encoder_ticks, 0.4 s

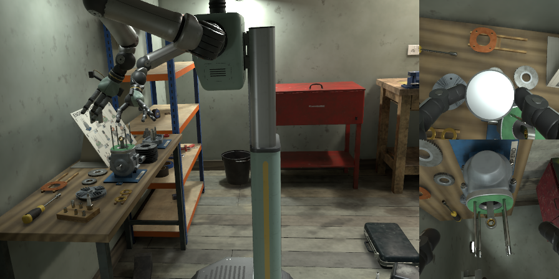R joints 86 60 -106 109 -38 22 -37, 488 -130 228, 0 71 -70, -100 0 0, 100, tips 0 -60 145, 23 102 129, 0 58 147, -23 103 129. L joints 117 21 -117 125 -72 -24 -75, 543 98 317, 59 4 -81, 6 -100 -1, 45, tips 0 33 145, 23 -78 145, 0 -29 146, -23 -78 145. Torso joints 831. Base. Camera -113 1534 596, 14 -95 -27, -99 -13 -5
3026,2731,847,3291,1620,2294,1626,100,0,-60,145,23,102,129,0,58,147,-23,103,129,3380,2282,712,3469,1234,1776,1200,45,0,33,145,23,-78,145,0,-29,146,-23,-78,145,831,0,0,2048

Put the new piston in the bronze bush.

3027,2731,847,3291,1620,2294,1627,100,0,-59,145,23,102,129,0,58,147,-23,103,128,3430,2063,699,3479,1251,1822,1399,30,0,22,143,23,-78,145,0,-13,142,-23,-78,145,831,0,0,2048
